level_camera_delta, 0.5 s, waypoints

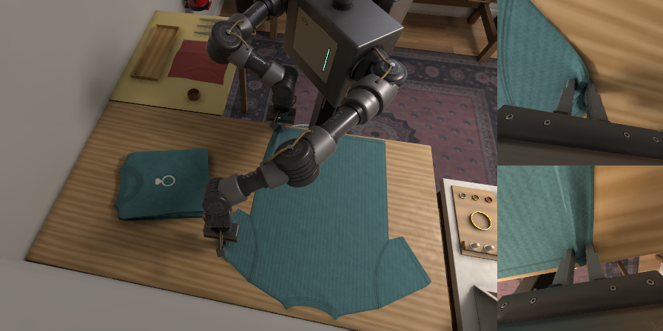R 104 1002 688, 0 100 -1, -98 0 18, 19. L -115 1001 210, -3 98 -17, -99 0 17, 19. Base. Camera 1016, -2 89 46, 100 3 0

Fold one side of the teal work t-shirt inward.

R507503498501500500487 L508504498500500499488 B500500500
